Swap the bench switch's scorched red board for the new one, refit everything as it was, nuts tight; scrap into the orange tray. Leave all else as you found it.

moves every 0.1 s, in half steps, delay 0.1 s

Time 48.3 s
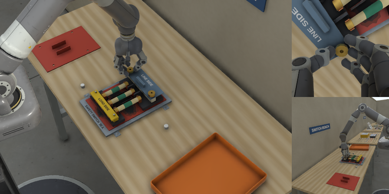C549 R470834588500600500401500517027t500477676i530517677m500527679r470515677e431689538

R499496497500608500500t500495500i500505500m500504500r500505500
R499498497500610500500t500493500i500509501m500505500r500512501
R498500499500610500500i500509501m500501499r500511501e467496535
R498500499500612500500m500499499
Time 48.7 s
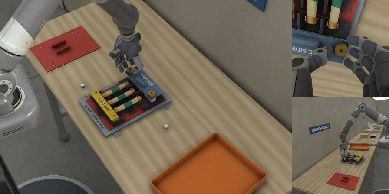C549 R469834588500600500447500585038t500470676i530525677m500531679r470525678e425688545

R498498499500610500500r500504500
R498498499500610500500r500502500
R498500499500610500500m500499500
R498502499500610500500e464508538
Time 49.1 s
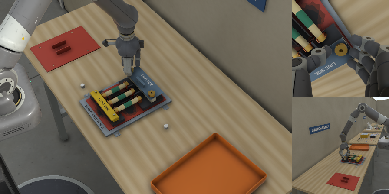C549 R469834588500600500529500596038t500469676i530528678m500530678r470529678e418688552

R499500502500610500500i500501500
R499500502500610500500
R500500500500610500500
R497500501500610500500
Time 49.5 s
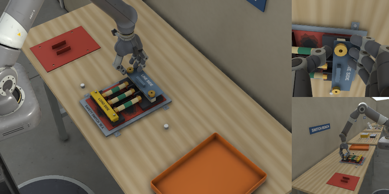C549 R469834588500600500591500540037t500469676i530529678m500529678r470529678e410690560

R499500502498610499500
R499500502498610499500
R501500503500610500500
R500500500500610500500e461528540
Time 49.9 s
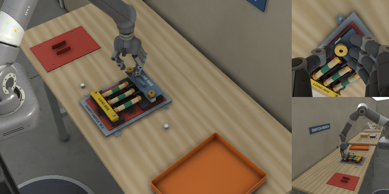C549 R469834589500600500590500457037t500469676i530529678m500529678r470529678e402695568

R502502501500610500500
R501504503501610498500
R502504501499610497500
R501504498500610500500t500503500i500498500m500497500r500497500
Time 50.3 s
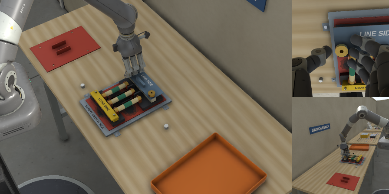C549 R469834589500600500516500401037t500469676i530529678m500529678r470529678e394702576

R503504499500610500500t500510500i500490500m500490500r500490500
R503502499500604500500t500503499i500499500m500499499r500499500
R500500500500568500500t500505498i500498499m500498499r500498499
R499500502500524500500t500506497i500499499m500496498r500499499
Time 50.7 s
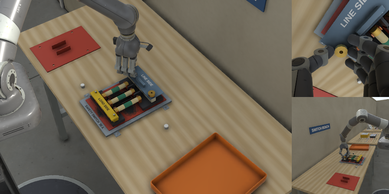C549 R469835589500600500457500410029t500474675i530525678m500527678r470525678e388709581

hold
Rt500506499i500497500m500494499r500497500
R500500500500494500500e497504501
R498500499500456500500i500498500m500493499r500498500
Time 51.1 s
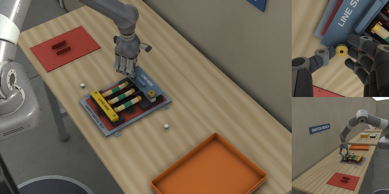C549 R469835589500600500461500408025t500478674i530522677m500526678r470521677e388710582

R498500499500410500500t500505499i500498500m500492499r500498500
R499502497500388500500i500498500
R499502497500384500500i500498500m500492498r500498500
R499500497500384500500t500506499m500492498
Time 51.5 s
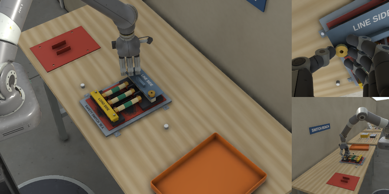C549 R469835589500600500533500406024t500478674i530520677m500526678r470520677e395702575

R499502497500386500500
R499502497500386500500t500507498i500499500m500492498r500499500
R501500498500384500500m500491498e536476468
R501502498500384500500i500499500r500499500
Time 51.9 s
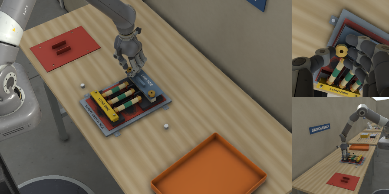C549 R468834589500600500597500477024t500478675i530519677m500526678r470519677e403694567

R501502498500386500500
R501502496499386502500
R503502499499384502500
R503502499500384500500
